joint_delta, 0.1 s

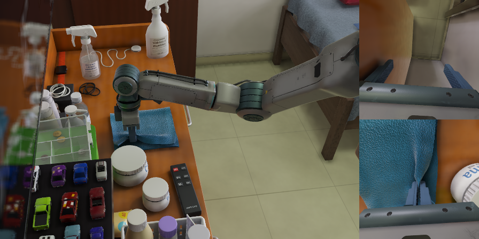R joints 27 33 73 33 -103 -9, 594 -521 813, 0 6 -100, -1 100 6, 4. L joints 25 0 89 0 -114 0, 599 240 817, 0 0 -100, 0 100 0, 110. Torso joints 761. Camera 577 367 1697, -10 -73 -68, -99 14 1

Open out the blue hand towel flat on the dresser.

R513515531486464506496 L500500501500500500500
